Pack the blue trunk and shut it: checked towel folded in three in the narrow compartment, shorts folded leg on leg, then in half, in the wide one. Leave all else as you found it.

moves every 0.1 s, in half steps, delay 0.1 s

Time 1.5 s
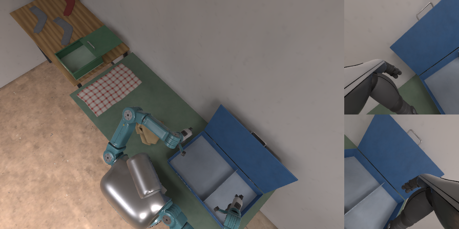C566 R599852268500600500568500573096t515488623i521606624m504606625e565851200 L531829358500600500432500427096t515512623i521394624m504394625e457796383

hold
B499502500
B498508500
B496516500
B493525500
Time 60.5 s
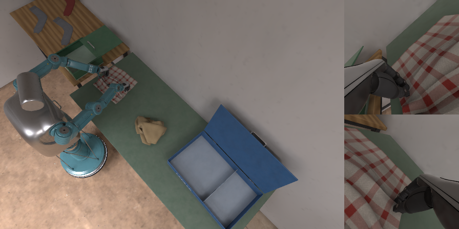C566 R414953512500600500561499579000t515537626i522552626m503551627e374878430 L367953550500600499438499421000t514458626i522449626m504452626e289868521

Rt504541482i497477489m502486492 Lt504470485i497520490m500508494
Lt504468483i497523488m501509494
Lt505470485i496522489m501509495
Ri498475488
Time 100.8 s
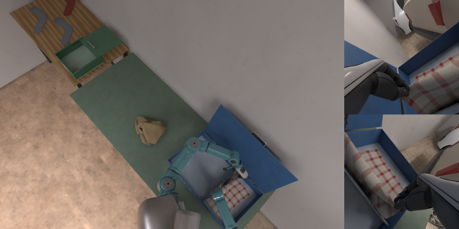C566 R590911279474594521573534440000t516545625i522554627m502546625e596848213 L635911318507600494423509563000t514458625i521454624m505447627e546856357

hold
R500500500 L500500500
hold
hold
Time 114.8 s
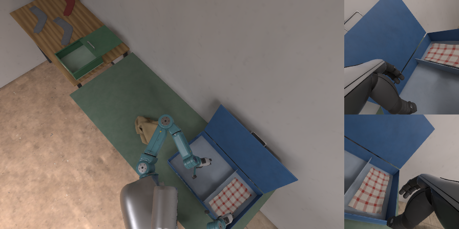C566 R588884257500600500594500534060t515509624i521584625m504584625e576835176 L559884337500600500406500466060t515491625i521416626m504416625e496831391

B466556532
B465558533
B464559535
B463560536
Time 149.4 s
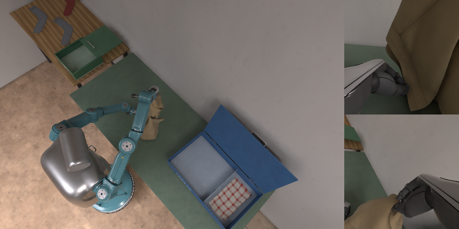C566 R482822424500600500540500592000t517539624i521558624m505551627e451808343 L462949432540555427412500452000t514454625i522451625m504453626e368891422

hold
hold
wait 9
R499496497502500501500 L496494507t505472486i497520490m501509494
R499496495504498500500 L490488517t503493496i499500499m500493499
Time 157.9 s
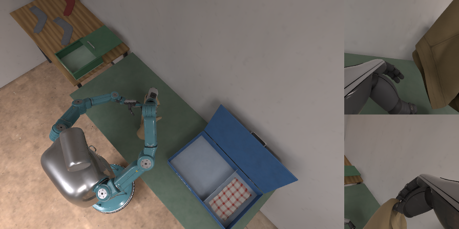C566 R478801416481592534537475589000t517540624i521558624m505551627e477811322 L447927444548542423415500447066t515494624i522413626m504413626e345886434

L500518469493500496500e493530480
L499514474495500497500e495528481
L499512483497500498500e497520486
L500506493
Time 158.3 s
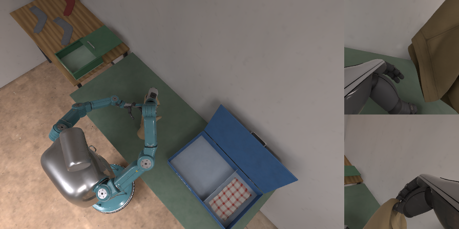C566 R478801416481592534537475589000t517540624i521558624m505551627e477811322 L447930439549538422415500447066t515494624i522413626m504413626e344891430

hold
hold
hold
hold
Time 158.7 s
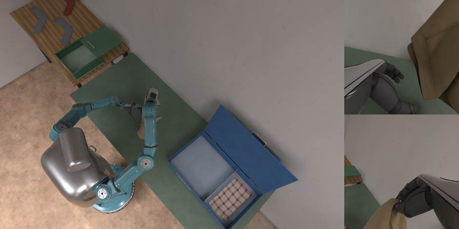C566 R478801416481592534537475589000t517540624i521558624m505551627e477811322 L447931438549538421415500447066t515494624i522413626m504413626e344891430

hold
hold
hold
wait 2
L501500498498500499500
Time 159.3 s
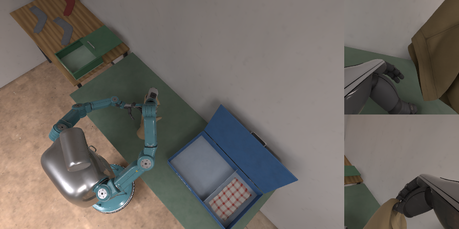C566 R478801416481592534537475589000t517540624i521558624m505551627e477811322 L447931438549538421415500447066t515494624i522413626m504413626e344891430

L508500495496500500500
L516502493490500501500
L523502488486502501500
L529504482483502501500
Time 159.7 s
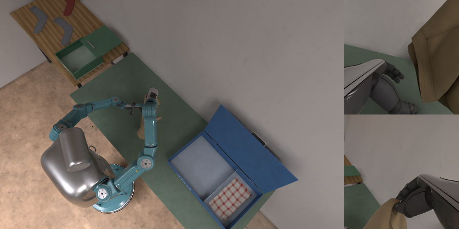C566 R478801416481592534537475589000t517540624i521558624m505551627e477811322 L450931437548533419415496448066t515494624i522413626m504413626e348892429

L531504479482502503500
L529504478484502504500
L528502477485502505500
L526502476485504505500
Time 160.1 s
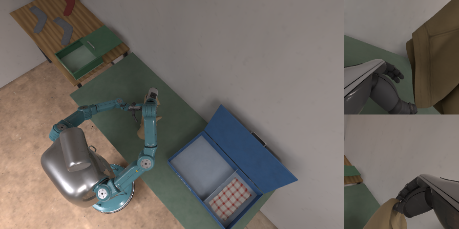C566 R478801416481592534537475589000t517540624i521558624m505551627e477811322 L456931432546523415414487450066t515494624i522413626m504413626e356893426

L523502474488504505500
L520500470488504505500
L517500468490504506500
L512502468490504506500
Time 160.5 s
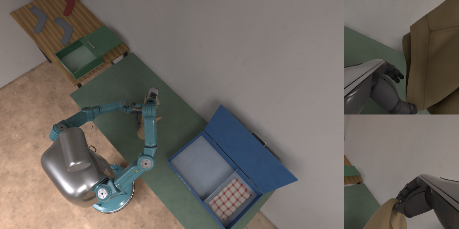C566 R478801416481592534537475589000t517540624i521558624m505551627e477811322 L460931426543517411413480454066t515494624i522413626m504413626e361893424

L508502467492506505500
L507500469493506503500
L504500477496504502500
L501500482496502502500
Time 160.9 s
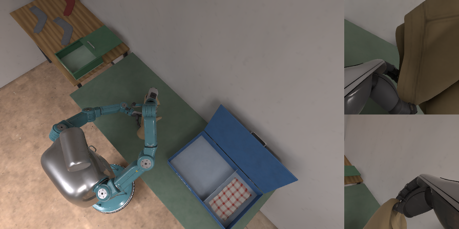C566 R478801416481592534537475589000t517540624i521558624m505551627e477811322 L461931419539514409412475459066t515494624i522413626m504413626e362894423

L501500491
hold
hold
hold
hold
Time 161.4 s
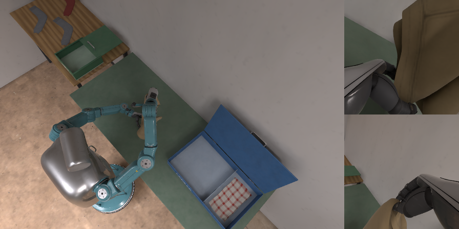C566 R478801416481592534537475589000t517540624i521558624m505551627e477811322 L461931418539513409412474459066t515494624i522413626m504413626e361894423

Lt500493500i500505500m500505500
hold
Lm500505500
Lt500495500i500505500m500505500
Lt500496500i500505500m500505500
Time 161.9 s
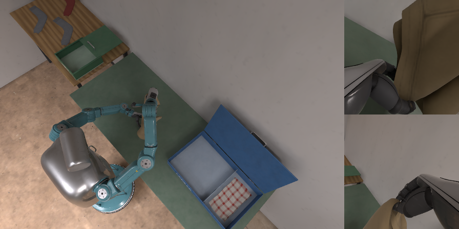C566 R478801416481592534537475589000t517540624i521558624m505551627e477811322 L462931418539513409412474459054t515487624i521418626m504418626e361894423

Lt500496500i500505500m500506499
Lt500496500i500505500m500506499
Li500505500m500506500
Lt500496500i500505500
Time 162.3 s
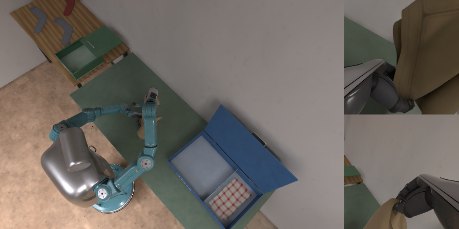C566 R478801416481592534537475589000t517540624i521558624m505551627e477811322 L461931418539513409412474459042t515482624i521424626m504425625e361894423

Li500506500m500505500
Lt500496500i500506500m500505500
Lt500496500i500506500m500505500
Lt500496500i500506500m500505500
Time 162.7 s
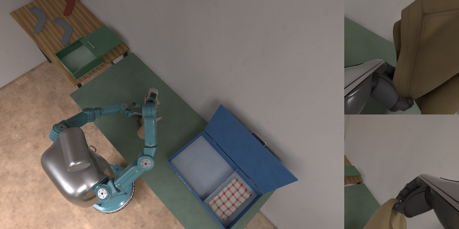C566 R478801416481592534537475589000t517540624i521558624m505551627e477811322 L461931418539513409412474459032t515478624i521431626m504431625e361894423

Lt500496500i500506500m500505500
Lt500496500i500506500m500505500
Lt500496500i500506500m500505500
Lt500496500i500506500m500505500
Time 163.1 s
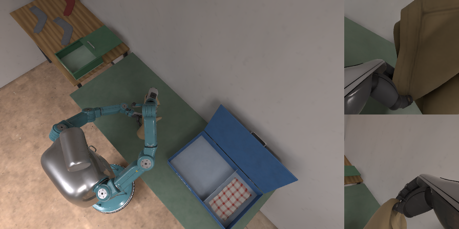C566 R478801416481592534537475589000t517540624i521558624m505551627e477811322 L461931418539513409412474459021t515474624i521438626m504437625e361894423

Lt500495500i500506500m500505500
Lt500495500i500506500m500505500
Lt500495500i500507500m500505500
Lt500495500i500507500m500506500
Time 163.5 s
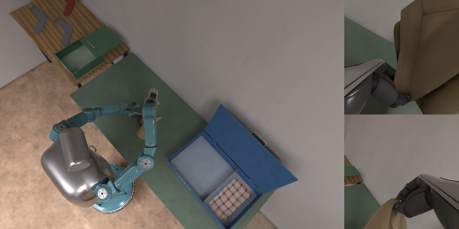C566 R478801416481592534537475589000t517540624i521558624m505551627e477811322 L461931418539513409412474459010t516469624i521445626m504443626e361894423

Lt499495500i500507499m500506500
Lt499495500i500506498m500506500
Lt500495500m500506500
Lt500493500m500505500
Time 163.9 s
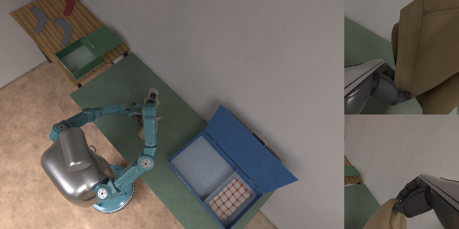C566 R478801416481592534537475589000t517539624i521558624m505551627e477811322 L461931418539513409412474459001t515466625i522450625m504450626e361894423

Lt500492499i499503499m500504499
Lt501491498i499504499m500504498
Lt502478492i498513494m501509495
Lt504468485i497521490m501512493
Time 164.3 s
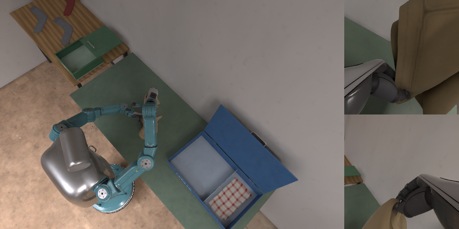C566 R478801416481592534537475589000t517539624i521558624m505551627e477811322 L461931418539513409412474459000t515464626i522450626m504451626e361894423

Lt504465484i496522489m501513493
Lt504466484
hold
hold
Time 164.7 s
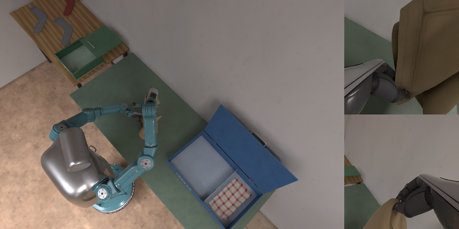C566 R478801416481592534537475589000t517539624i521558624m505551627e477811322 L461931418539513409412474459000t515463625i522451625m504453626e361894423

hold
hold
hold
hold
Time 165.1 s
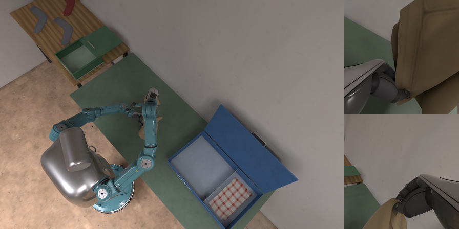C566 R478801416481592534537475589000t517539624i521558624m505551627e477811322 L461931418539513409412474459000t515463625i522451625m504453626e361894423

hold
hold
hold
hold
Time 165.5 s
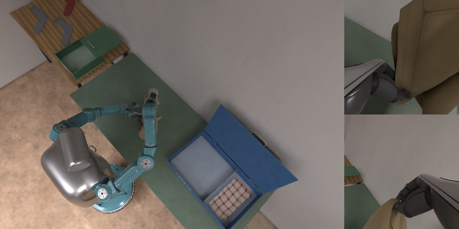C566 R478801416481592534537475589000t517539624i521558624m505551627e477811322 L461931418539513409412474459000t515463625i522451625m504453626e361894423

hold
hold
hold
hold
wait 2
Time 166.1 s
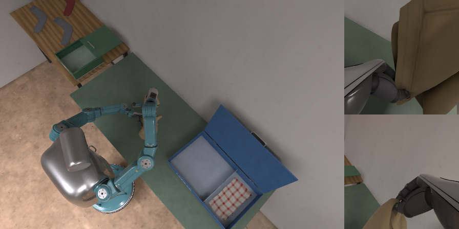C566 R478801416481592534537475589000t517539624i521558624m505551627e477811322 L461931418539513409412474459000t515463625i522451625m504453626e361894423

hold
hold
hold
hold
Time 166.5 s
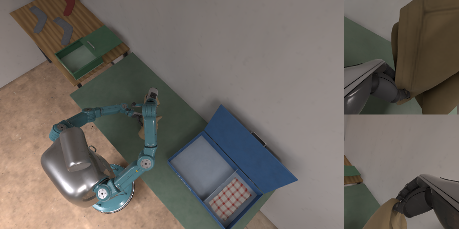C566 R478801416481592534537475589000t517539624i521558624m505551627e477811322 L461931418539513409412474459000t515463625i522451625m504453626e361894423

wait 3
R504508493500502500500 L489492510506500501500
R510518487498502499500 L478480522511500504500
R513530482497502498500 L466470533518500506500
R514538480497500498500 L459462541522500506500
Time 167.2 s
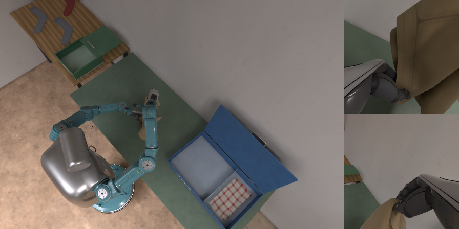C566 R480805413482593533538475589000t517540624i521558624m505551627e480813320 L457928422538521410413475457000t515463625i522451625m504453626e355891428

R516542477496500500500 L456458543524500507500
R516544477494500499500 L457456542524500510500
R513546478 L458454540524500510500
R511548478496500500500 L459452541524500507500
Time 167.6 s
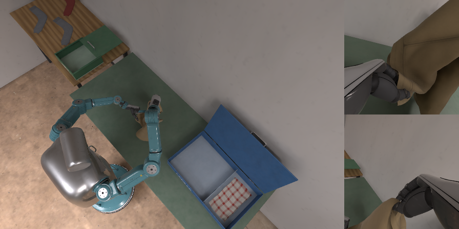C566 R483815409483594530538478590000t517539624i521558624m505551627e486820314 L448919432537540416415478452000t515463625i522451625m504453626e343881437

R510548480496500500500 L459452541524498507500
R509550482 L459450538524498507500
R506552482e520528470 L460448536524500507500
R503554483 L462448533523500509500
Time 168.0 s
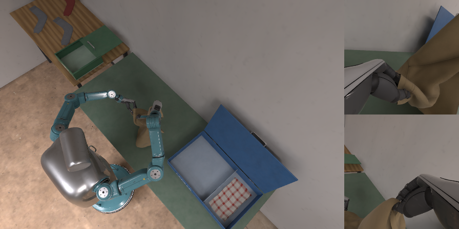C566 R485826405484594529538479590000t517539624i521558624m505551627e490826309 L439910441535556425416483448000t515463625i522451625m504453626e334871442

R502554485 L462446533523498509500
R503556488500498500500 L459446534521498508500
R501558487498496499500 L459446534521498508500
R499558486 L462446533521498508500e470454503
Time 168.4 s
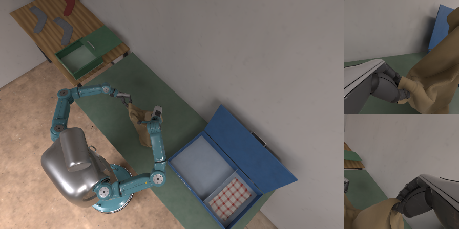C566 R485838402484595528537479591000t517540624i521558624m505551627e494834303 L431899448533569436418487444000t515463625i522451625m504453626e326861444

R501558487499496502500 L464446532521498508500
R501560487 L464444530522498506500
R498562487500496500500 L465442528522498506500
R498562487500496500500 L468438527521498508500
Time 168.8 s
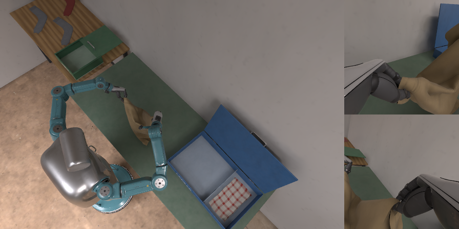C566 R485851399483595528535479592000t517540624i521558624m505551627e496841298 L423887455530580449420493441000t515463625i522450625m504453626e320853444

R497562486500494500500 L471436525519496507500
R497562486500494500500 L476434521520496505500
R495562488500496500500 L482430515522496506500
R492560490500496500500e502526478 L489426507521498508500
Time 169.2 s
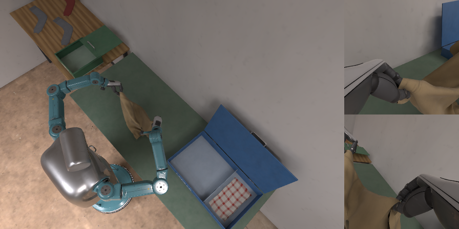C566 R484865396482595527531479593000t517540624i521558624m505551627e496849293 L418874460528589463422498438000t515463625i522450625m504453626e317847443

R489558491500494500500e501524479 L495426501519498507500
R487554495e499524486 L499424497519496504500
R483552497501496503500e498526492 L502424497519496504500
R479548499501496503500e498526492 L502426497519498504500
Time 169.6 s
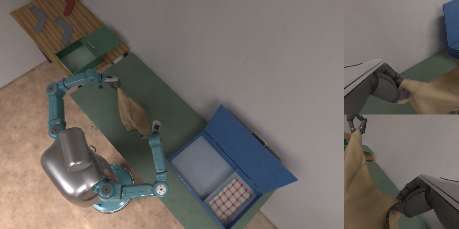C566 R481877395481594527528479594000t517540624i521558624m505551627e496854289 L417858461525594477423504436000t515463625i522450625m504453626e320841444

R477548503503496502500e497526498 L502426497517498503500
R475546506503496502500e496526500 L499424497515496502500e519462500
R472544509502496504500e494526506 L499424497514496504500
R468540511502496504500e495524509 L499426497514498504500
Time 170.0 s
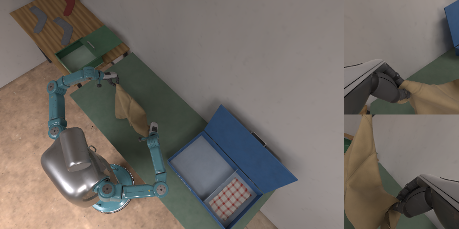C566 R476886396478594528526478594000t517540624i521558624m505551627e495860290 L417842461523597489425510435000t515463625i522450625m504453626e324834444

R467540513502496504500 L502428497515498502500
R466538515503496502500 L501426498515496502500
R465534516505496503500 L499424497512496503500i496522489
R464534514502496504500 L499426497511498502500
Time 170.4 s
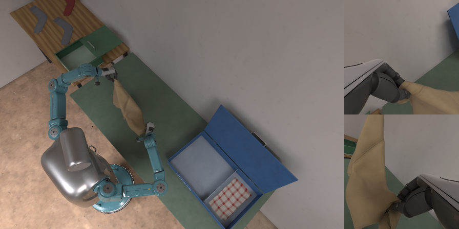C566 R468895400475592530523476594000t517540624i521558624m505551627e494865292 L417827461522598499426516435000t515463625i522451625m504453626e330827443

R465532516502496504500 L501430498512498500500
R467526516503496502500 L501438498509498501500t504465483
R474520512503498502500 L499450497507498500500
R482512508 L499464497505498499500
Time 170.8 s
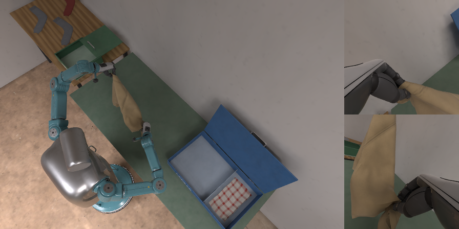C566 R462900403473591531522475594000t517540624i521558624m505551627e492870296 L417813461521598506427520435000t515463625i522451625m504453626e335820442

R491508504 L498482499e499484495
R497502501 L500494500e499490497
hold
hold
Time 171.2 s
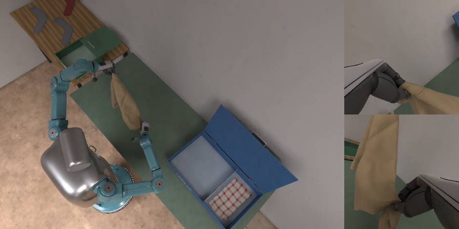C566 R460901403473591531522474594000t517540624i521558624m505551627e491871296 L417811461522597507427521435000t515463625i522451625m504453626e335818441

hold
hold
hold
hold
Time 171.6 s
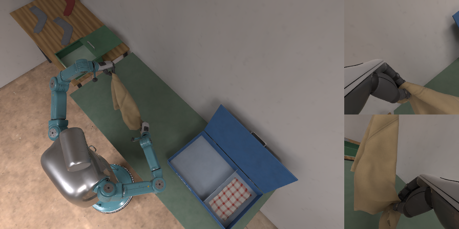C566 R460901403473591531522474594000t517540624i521558624m505551627e491871296 L417811461522597507427521435000t515463625i522451625m504453626e335818441

hold
hold
hold
hold
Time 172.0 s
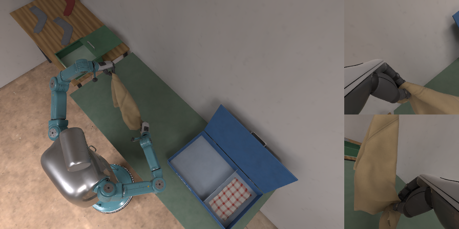C566 R460901403473591531522474594000t517540624i521558624m505551627e491871296 L417811461522597507427521435000t515463625i522451625m504453626e335818441

hold
hold
hold
hold
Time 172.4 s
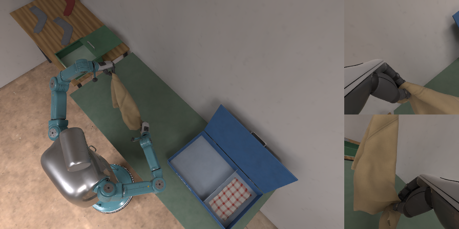C566 R460901403473591531522474594000t517540624i521558624m505551627e491871296 L417811461522597507427521435000t515463625i522451625m504453626e335818441

hold
R500500500t502529486m500486493
Rt500515493i499495498m499498497
Rt498488500i500515501m499515500
